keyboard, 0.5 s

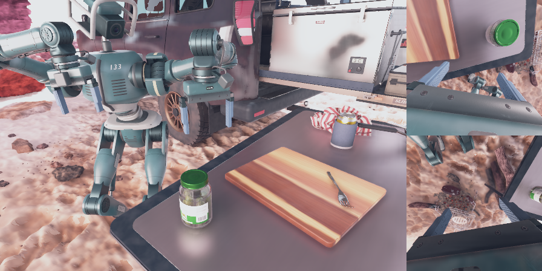R -374 214 696, 8 100 -3, 98 -9 -19, 110. L 3 246 606, 0 100 -1, -95 0 -31, 110. Camera 464, -2 41 91, 100 4 0

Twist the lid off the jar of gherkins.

R> d51 f31 s35 i2 e32 l27 L> a19 f5 s57
